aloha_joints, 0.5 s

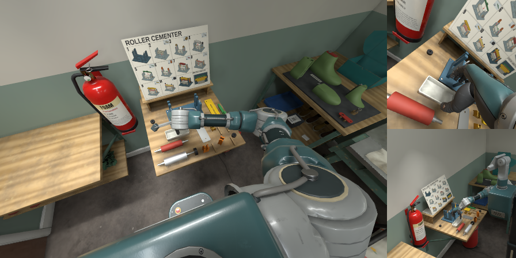R joints 48 38 -75 113 20 -78 72, 501 -52 92, 0 -1 -100, 100 3 0, 72, tips 15 4 124, 21 90 125, 4 91 125, -12 91 122, -28 92 108. Torso joints 803. Base. Head -19 59. Camera 118 -25 688, 48 -16 -86, -32 -95 0
[0.829, 0.669, -1.314, 1.966, 0.347, -1.355, 1.251, 0.75, 0.015, 0.004, 0.124, 0.021, 0.090, 0.125, 0.004, 0.091, 0.125, -0.012, 0.091, 0.122, -0.028, 0.092, 0.108, 0.803, 0.000, 0.000, 0.000, -0.328, 1.033]

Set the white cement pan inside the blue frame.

[0.820, 0.666, -1.317, 1.962, 0.335, -1.350, 1.256, 0.75, 0.015, 0.003, 0.124, 0.021, 0.090, 0.126, 0.004, 0.091, 0.125, -0.012, 0.091, 0.122, -0.028, 0.092, 0.108, 0.803, 0.000, 0.000, 0.000, -0.328, 1.032]
